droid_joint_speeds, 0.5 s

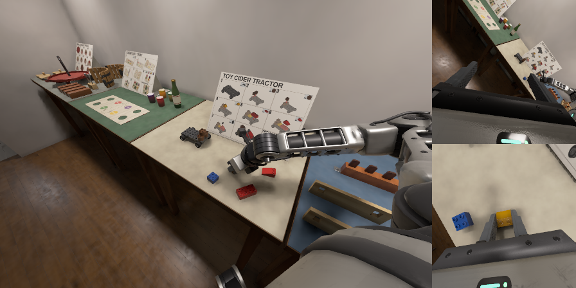R joints 61 73 -85 127 -137 59 58, 415 -266 21, 49 7 -87, 15 -99 1, 30. L joints -15 66 71 112 -65 90 7, 333 411 372, 71 -55 -44, -39 -83 40, 110. Torso joints 331. Base. Head -26 40. Camera 116 -38 453, 68 -34 -65, -44 -90 0

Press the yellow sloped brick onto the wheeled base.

[0.30, -0.16, 0.21, -0.22, 0.56, 0.18, -0.52, 1.00, 0.00, 0.00, 0.00, 0.00, 0.00, 0.00, 0.00, 0.00, 0.000, 0.000, 0.000, 0.000, 0.00, 0.00]
